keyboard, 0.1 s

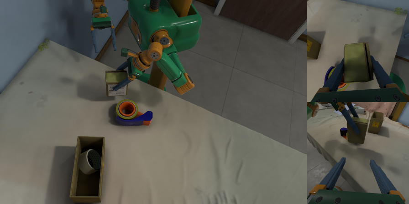R -80 886 763, 23 53 -81, -96 0 -27, 72. L -23 870 586, -60 80 -9, -13 1 99, 64. Camera 1014, 13 86 49, 99 -15 0

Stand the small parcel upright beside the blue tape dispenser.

L> a2 f16 w2 x10
